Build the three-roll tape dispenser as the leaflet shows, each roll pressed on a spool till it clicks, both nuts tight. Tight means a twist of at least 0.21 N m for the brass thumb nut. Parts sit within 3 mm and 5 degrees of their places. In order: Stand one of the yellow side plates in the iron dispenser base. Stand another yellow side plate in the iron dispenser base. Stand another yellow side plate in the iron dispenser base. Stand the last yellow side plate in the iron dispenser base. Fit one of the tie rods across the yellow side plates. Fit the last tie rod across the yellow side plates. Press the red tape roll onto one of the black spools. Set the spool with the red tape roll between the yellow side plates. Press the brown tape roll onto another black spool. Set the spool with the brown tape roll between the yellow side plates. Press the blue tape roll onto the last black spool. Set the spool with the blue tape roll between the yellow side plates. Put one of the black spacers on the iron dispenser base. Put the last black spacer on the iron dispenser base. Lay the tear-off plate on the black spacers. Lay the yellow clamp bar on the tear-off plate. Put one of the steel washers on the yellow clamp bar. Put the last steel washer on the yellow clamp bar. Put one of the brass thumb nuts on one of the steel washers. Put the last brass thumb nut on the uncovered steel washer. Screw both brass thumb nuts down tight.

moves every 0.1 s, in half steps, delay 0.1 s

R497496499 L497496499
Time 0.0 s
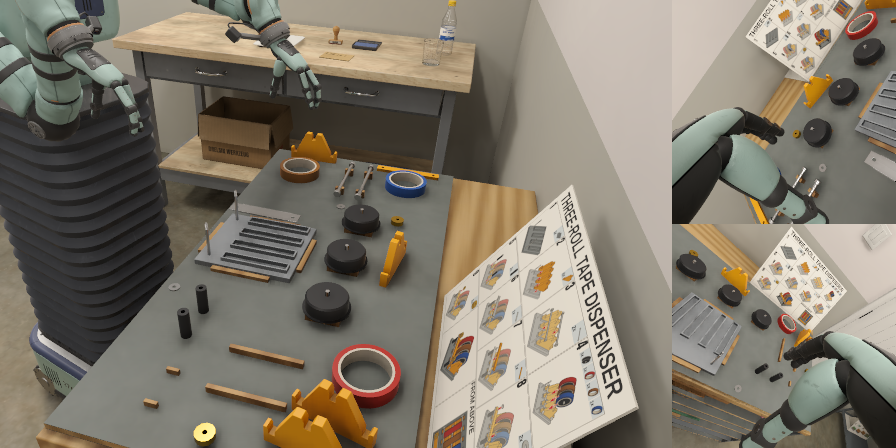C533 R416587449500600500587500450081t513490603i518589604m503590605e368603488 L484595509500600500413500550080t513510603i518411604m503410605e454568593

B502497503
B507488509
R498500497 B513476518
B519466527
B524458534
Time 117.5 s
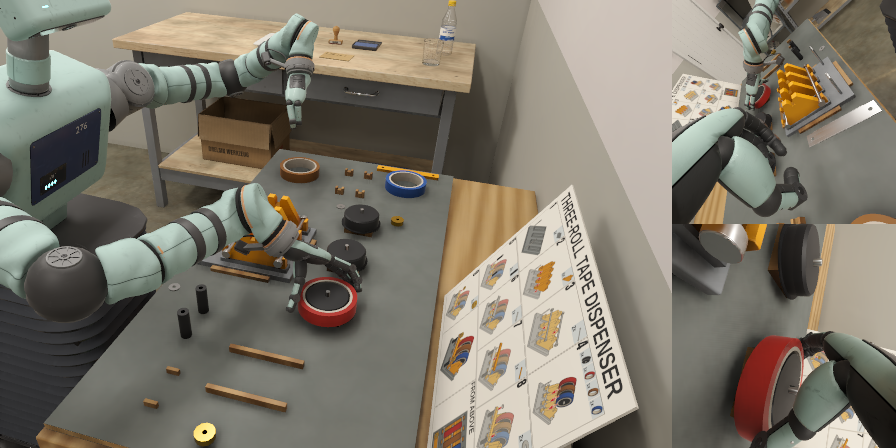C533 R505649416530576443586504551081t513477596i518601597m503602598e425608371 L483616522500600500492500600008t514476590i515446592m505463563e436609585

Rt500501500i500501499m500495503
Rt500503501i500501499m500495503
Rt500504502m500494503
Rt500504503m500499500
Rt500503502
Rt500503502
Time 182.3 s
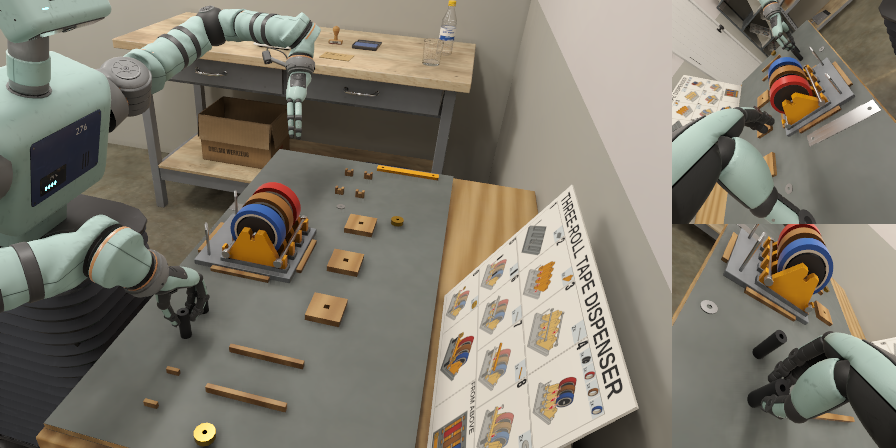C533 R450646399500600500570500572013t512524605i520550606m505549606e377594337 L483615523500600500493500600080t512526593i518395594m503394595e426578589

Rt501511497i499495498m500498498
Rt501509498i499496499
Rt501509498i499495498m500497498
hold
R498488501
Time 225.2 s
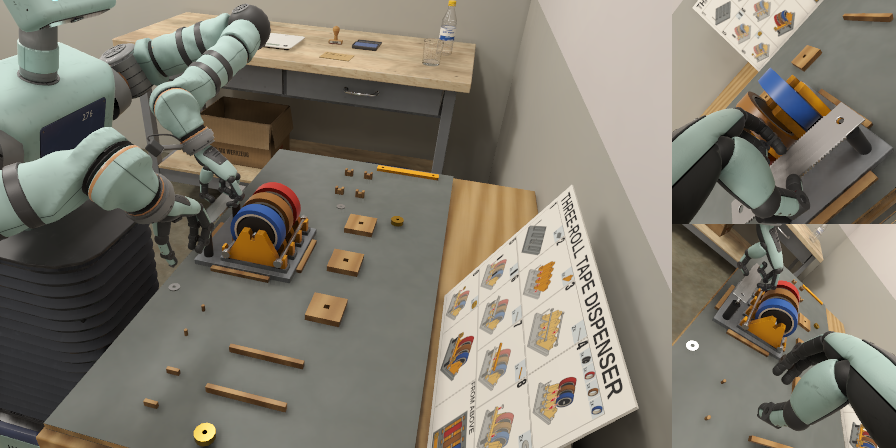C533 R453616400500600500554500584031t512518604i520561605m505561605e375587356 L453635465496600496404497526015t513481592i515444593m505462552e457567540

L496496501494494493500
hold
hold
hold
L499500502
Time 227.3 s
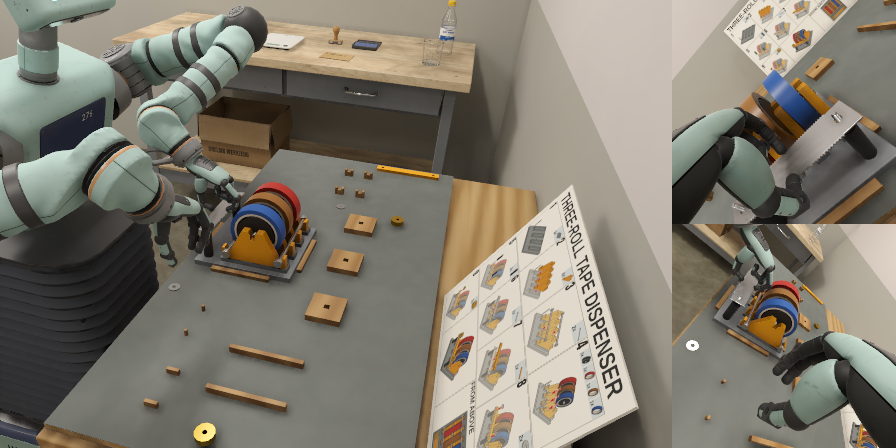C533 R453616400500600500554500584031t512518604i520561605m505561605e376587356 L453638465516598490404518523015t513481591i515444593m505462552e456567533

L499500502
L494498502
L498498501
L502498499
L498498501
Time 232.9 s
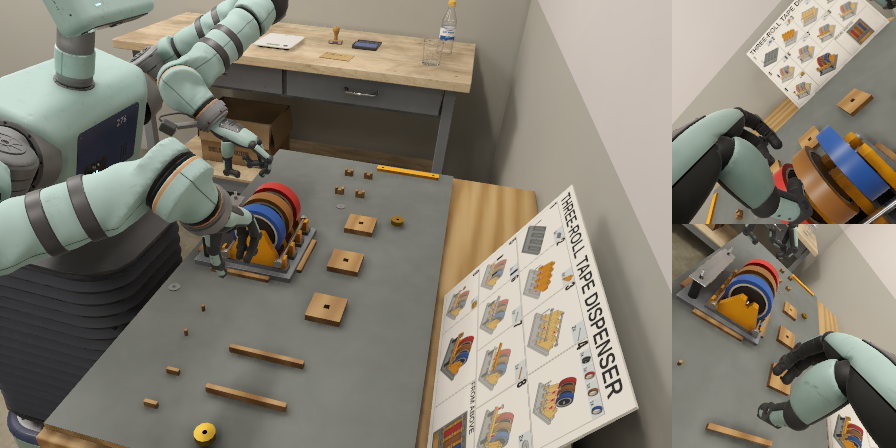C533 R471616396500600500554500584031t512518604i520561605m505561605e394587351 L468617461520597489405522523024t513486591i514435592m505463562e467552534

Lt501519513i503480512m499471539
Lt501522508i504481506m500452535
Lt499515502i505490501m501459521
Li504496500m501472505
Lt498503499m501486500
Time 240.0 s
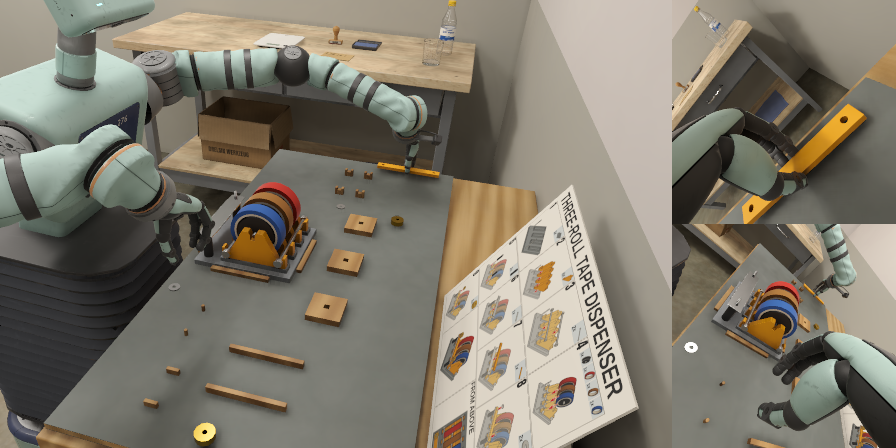C533 R453615401500600500554500584031t512518604i520561605m505561605e376579351 L555650551500600500475500403015t513476605i520448606m505448605e479590551

L443456454498524501500
L430460446498528501500
L424462441501532502500
L424464439501532502500
L424466439499532502500
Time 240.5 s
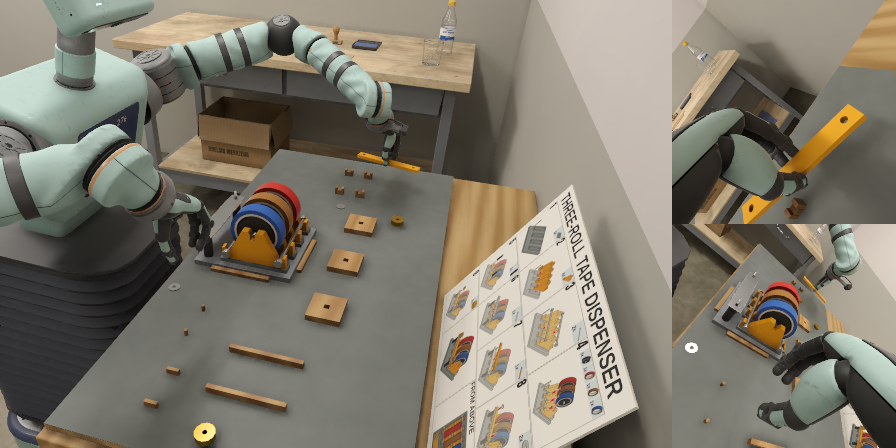C533 R453615401500600500554500584031t512518604i520561605m505561605e376579351 L538639537501600500451501413015t513476605i520448606m505448605e473575564

L421466438499532502500
L421466438499532502500
L423466437499534502500e487470500
L424466439501534502500
L423466437501532502500
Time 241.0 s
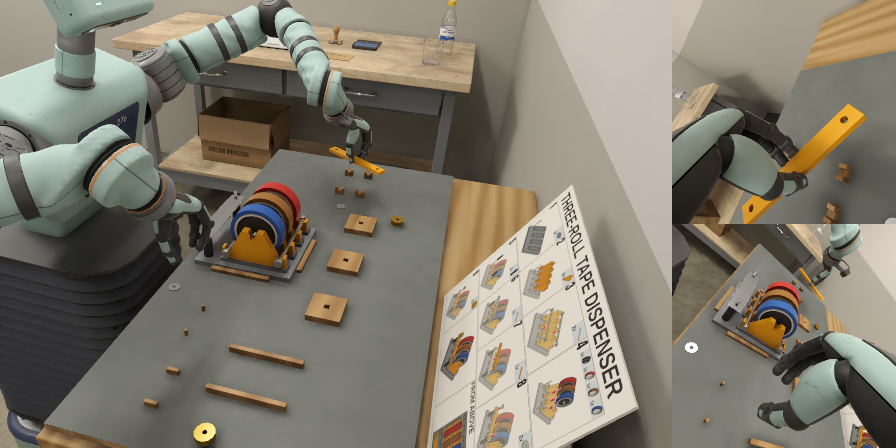C533 R453615401500600500554500584031t512518604i520561605m505561605e376579351 L520632521501600500429500430015t513476605i520448606m505448605e467566568

L423466437499532502500
L423466437499534502500
L423466437501534502500
L423466437501532502500
L421468438499534502500
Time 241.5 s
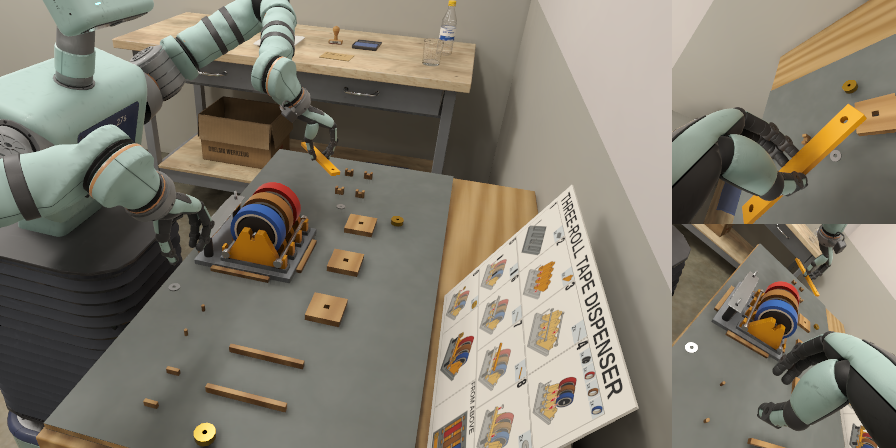C533 R453615401500600500554500584031t512518604i520561605m505561605e376579351 L497622502501600500409501458015t513476605i520448606m505448605e465558565

L421470438499534502500
L421476438501534502500
L420484436500534500500
L420494434498534501500
L420500434499536502500
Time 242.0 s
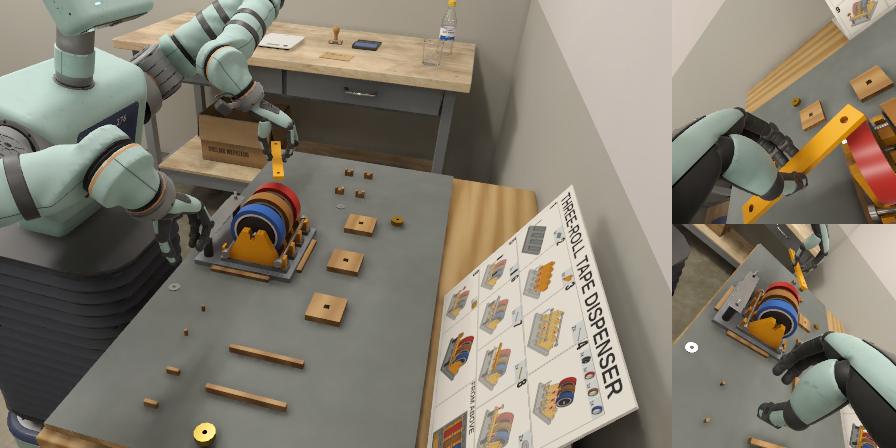C533 R453615401500600500554500584031t512518604i520561605m505561605e377579351 L478617487501600500401501486015t513476605i520448606m505448605e464551554

L420510436499536502500
L421522438499534502500
L430532446499530502500e514518427
L443538456498524501500i498508497e515526433
L462536472498516501500
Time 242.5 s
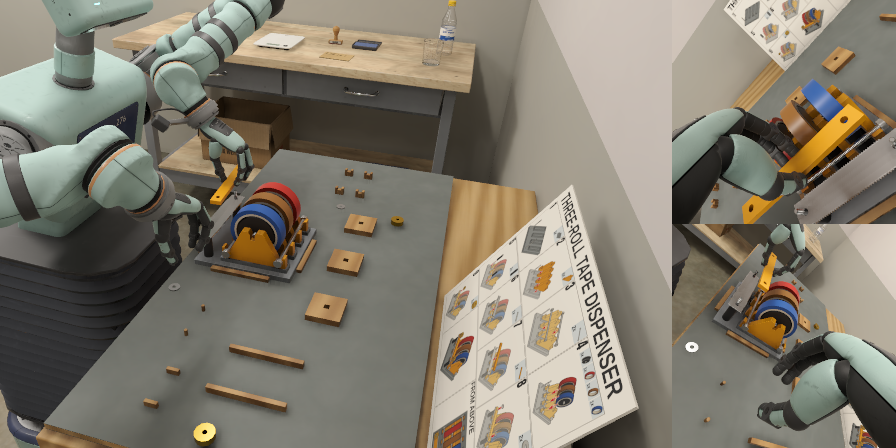C533 R453616401500600500554500584031t512518604i520561605m505561605e377579351 L456623468501600500402501519015t513476605i520448606m505448605e465549535

L480532489
L494522500
L498508501
hold
L497498503500502500500
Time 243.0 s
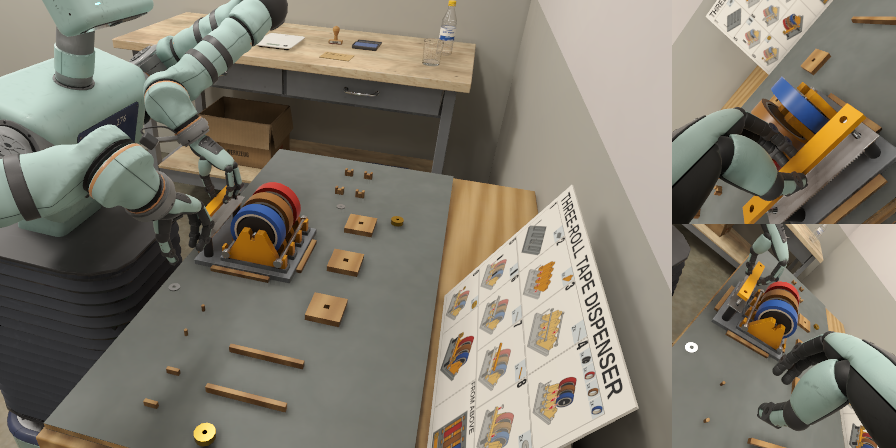C533 R453615401500600500554500584031t512518604i520561605m505561605e377579351 L453629465500600499403500524015t512476605i519449605m505448605e467553527

hold
hold
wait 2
L501496504
hold
L499498502
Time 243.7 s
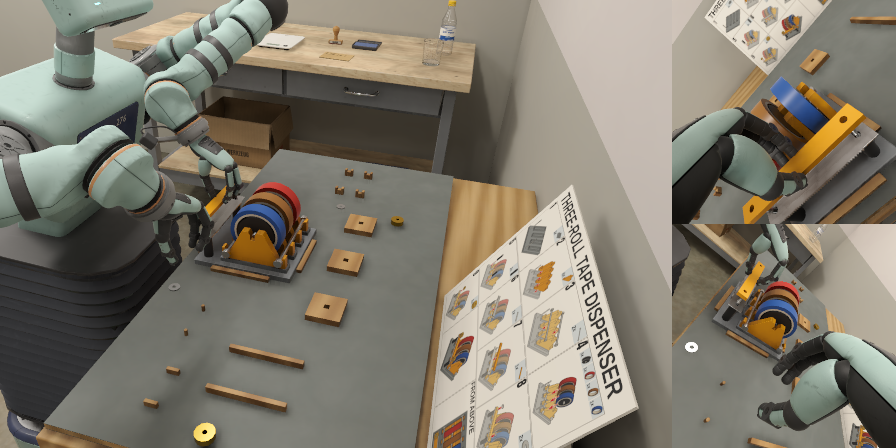C533 R453615401500600500554500584031t512518604i520561605m505561605e377579351 L453629465500600500403500525015t512476605i519449605m505448605e467553527

hold
hold
L499504502502498499500
L501512502502498501500
L501512502
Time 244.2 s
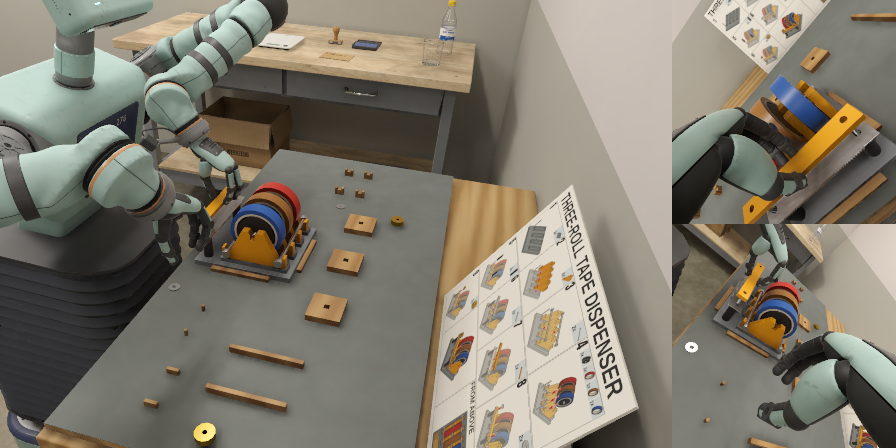C533 R453615401500600500554500584031t512518604i520561605m505561605e377579351 L453631466500600501403500524015t512476605i519449605m505448605e467554526

L499506502
L499504502
L499504502
L498502501
hold
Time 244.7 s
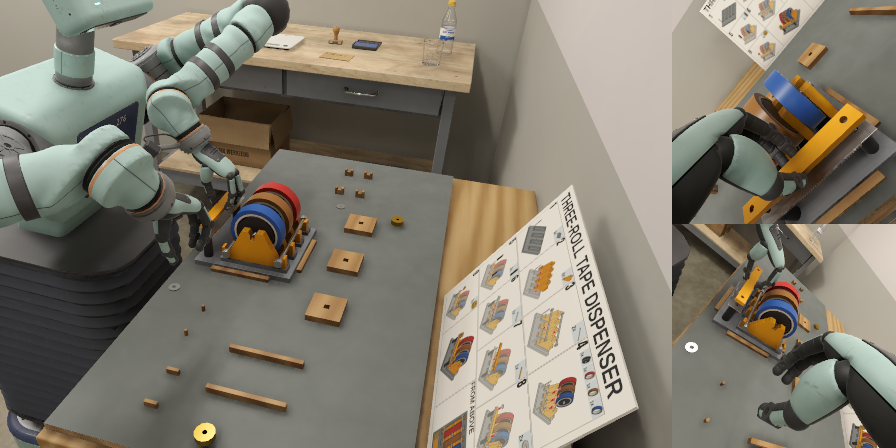C533 R453615401500600500554500584031t512518604i520561605m505561605e377579351 L453633465499600501403499524015t512476605i519449605m505448605e468555525

L499498502
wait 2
L497500503
L497502503
L499502502502502499500
L499502502
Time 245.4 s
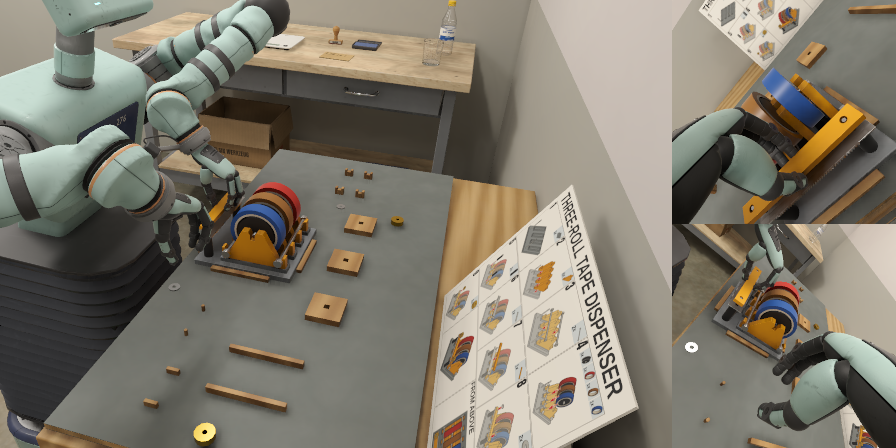C533 R453615401500600500554500584031t512518604i520561605m505561605e377579351 L453634465499600501403499524015t512476605i519449605m505448605e468556525

L497504505
L495506506
L499504504
L502502501
L501500502
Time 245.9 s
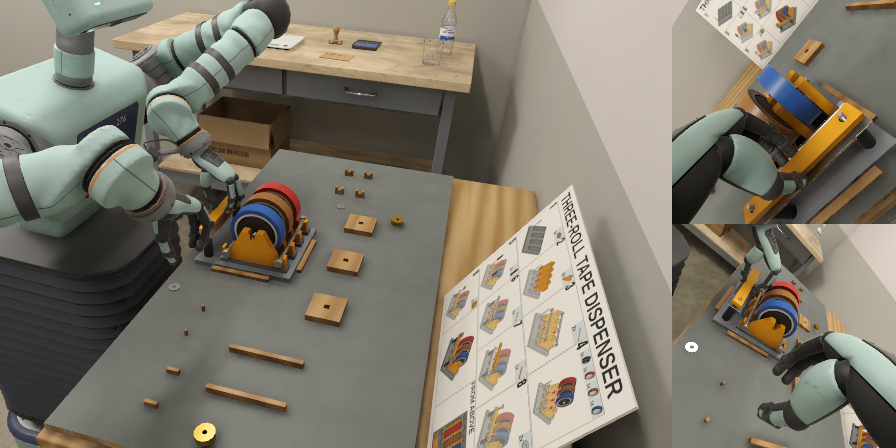C533 R453615401500600500554500584031t512518604i520561605m505561605e377579351 L453636466500600502403499525015t513476605i519448605m505448605e469557524

L495500504
L498502501
L502502499
L498500501
L494498500
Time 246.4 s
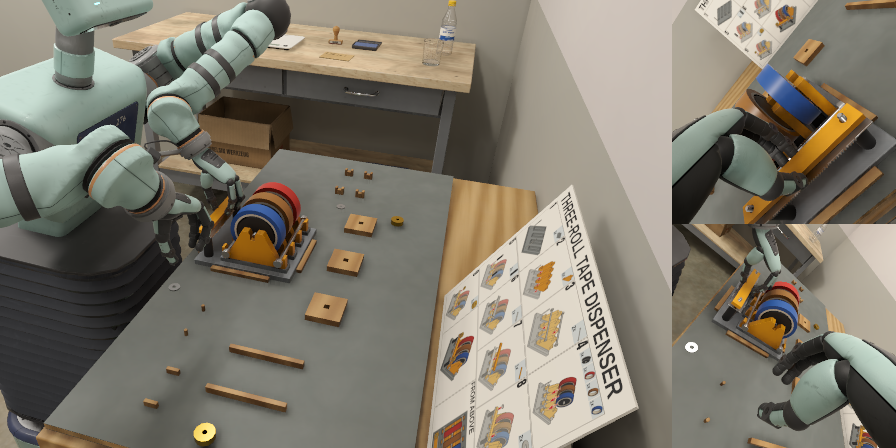C533 R453615401500600500554500584031t512518604i520561605m505561605e377579351 L453636465500600502403499524015t512476605i519449605m505448605e469557524

L496498499
L502498499
L501500502
L497502505
hold
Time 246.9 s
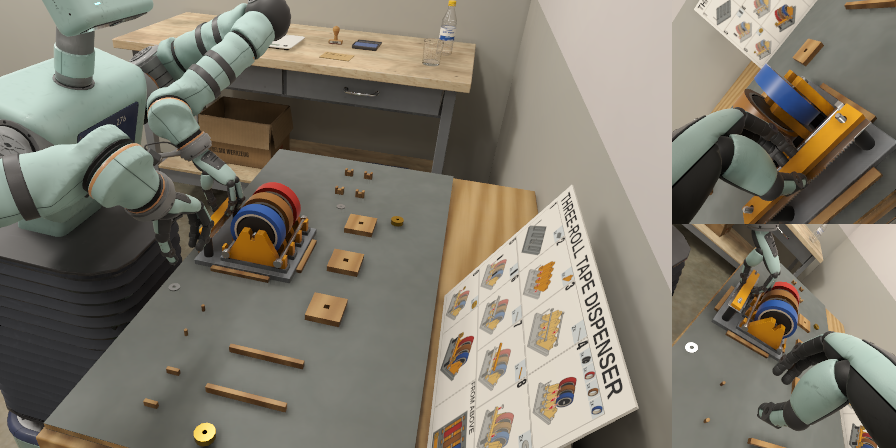C533 R453615401500600500554500584031t512518604i520561605m505561605e377579351 L453637465500600502403499524015t512476605i519449605m505448605e469558523

hold
hold
Rt501499500i500501500m500499500
Rt501494501i499508501m499493497
Rt500484501i496518501m499482483
Rt500476500i495522500m500477467
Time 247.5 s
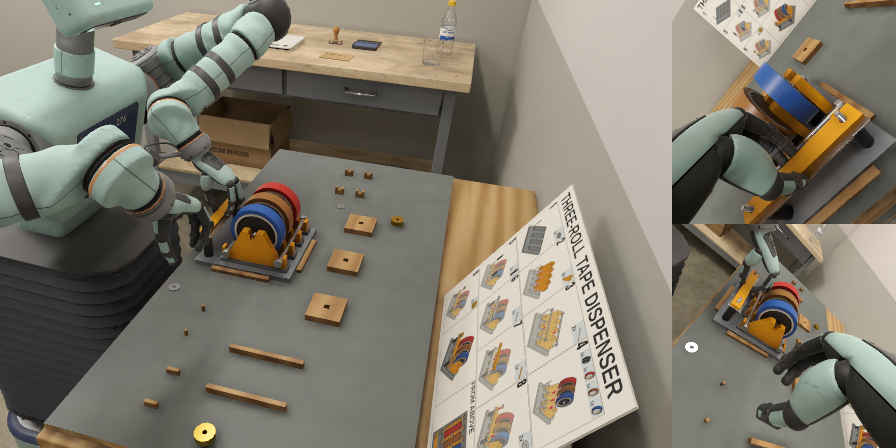C533 R453615401500600500554500584034t513515605i520565606m505557603e377579351 L453637465500600502403499524015t512476605i519449605m505448605e469558523

Rt500477498i494520498m501483462
Ri495512497m501493474
Ri497505498m501498490
Rm500500496 Lt501486496i500507498m500507497
hold
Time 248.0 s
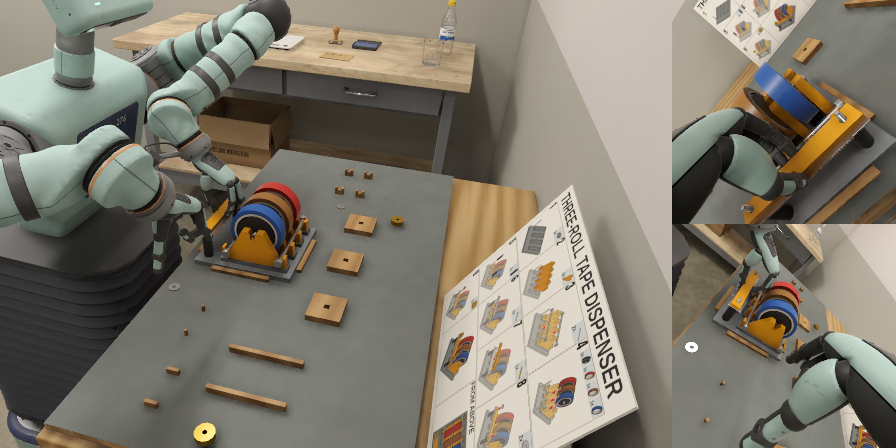C533 R453615401500600500554500584059t513490603i513588604m505536564e377579351 L453637465500600502403499524015t512476605i519449605m505448605e469558523

R496504507498496499500t500505501i500495501 Lt500493498i500503499m500503498
R491516517498490499500t500509499i500490497 Lt499500500i499500500m499500500
R483530528500484500500t500512495i500485490 L499498502t500501500i499499500m500499500
R476542538500478500500t500513488i500486486 Lt500501500i499498500m500498500
R472552548500472500500t500512487i500490489 Lt500502500i500498500m500498500
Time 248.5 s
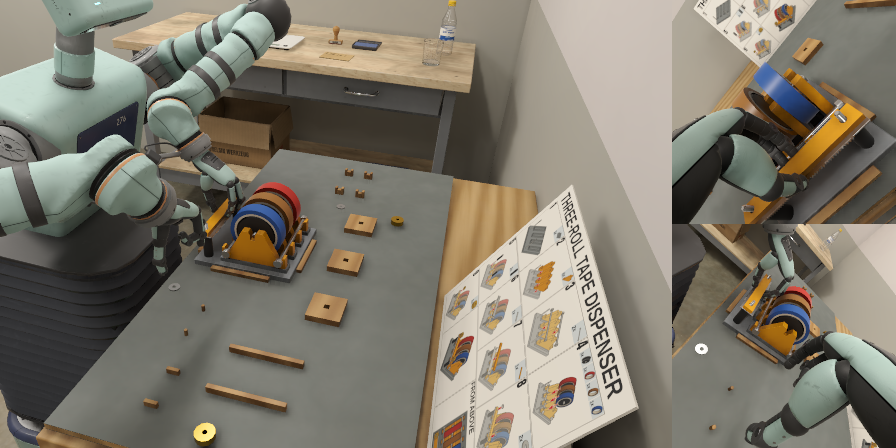C533 R451621405500600500546500589042t513500602i513574599m505537562e377581350 L453637465500600502403499524018t512478605i520447605m505447605e469558523

R470558553500468500500t500512491i501490495 Lt500502500i500497500m500497500
R470560553500466500500t501511496i501496499 Lt500505500i500493500m500494500
R470560553500466500500i501495500 Lt501503500m500494500
R469560551500468500500i500497500
R471556548500470500500i500497500 Li501498500
